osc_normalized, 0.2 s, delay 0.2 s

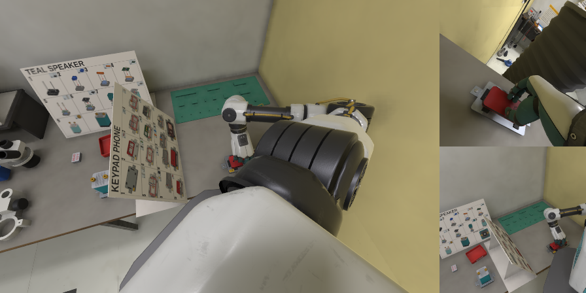R 161 -364 40, -2 -3 -100, -82 57 0, 17, tips 15 31 123, 24 63 125, 6 63 124, -10 40 64, -21 39 58. Base. Head -50 60. Camera 32 -56 684, 32 -38 -87, -76 -64 0

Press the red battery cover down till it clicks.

[-0.002, 0.000, -0.026, 0.000, 0.000, 0.000, 0.54, -0.005, -0.069, 0.019, 0.006, 0.047, 0.009, 0.000, 0.038, 0.014, 0.001, -0.001, 0.020, -0.005, -0.002, 0.020, 0.000, 0.000, 0.000, 0.000, 0.000]
